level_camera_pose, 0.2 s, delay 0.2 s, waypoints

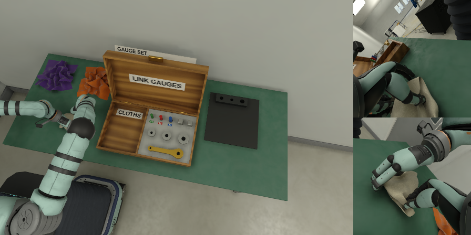R -535 1074 426, 0 100 0, -98 0 19, 0, tips 13 31 106, 18 43 106, 3 42 107. L -568 1088 354, 0 100 0, -93 0 36, 51, tips 12 -8 105, 17 -71 106, 3 -71 105. Base. Camera 1107, 0 93 36, 100 0 0
R366769356500600500402500519000t500500500i500500500m500500500 L358772338500600500407500536051t500500500i500500500m500500500 B500500500

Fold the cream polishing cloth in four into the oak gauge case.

R366768356500600500402500521000t504537483i497479489m501488493 L359773338500600500407500536043t500497500i500503500m500507500 B500501500
